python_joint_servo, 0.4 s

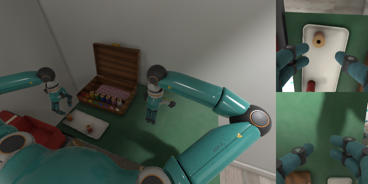R joints 132 80 -70 125 -63 97 85, 394 -180 962, 0 0 -100, -99 14 0, 24, tips 0 -21 146, 12 20 146, -12 20 147. L joints 112 105 -70 128 -73 89 42, 399 323 885, 1 1 -100, 99 -15 1, 40, tips 0 29 146, 12 -28 146, -12 -28 146. Torso joints 332. Base. Camera 1 -219 1479, 71 20 -68, 24 -97 -3
right.servo_j([2.300, 1.401, -1.213, 2.176, -1.094, 1.700, 1.484])
right.gripper.move(0.024)
right.move_thumb(0.000, -0.021, 0.146)
right.move_index(0.012, 0.020, 0.146)
right.move_middle(-0.012, 0.020, 0.147)
left.servo_j([1.963, 1.834, -1.215, 2.239, -1.273, 1.553, 0.736])
left.gripper.move(0.040)
left.move_thumb(0.000, 0.029, 0.146)
left.move_index(0.012, -0.028, 0.146)
left.move_middle(-0.012, -0.028, 0.146)
torso.move(0.332)
base.move(0.000, 0.000, 0.000)

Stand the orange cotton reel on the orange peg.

right.move_index(0.012, 0.020, 0.147)
left.servo_j([1.951, 1.857, -1.218, 2.256, -1.273, 1.541, 0.726])
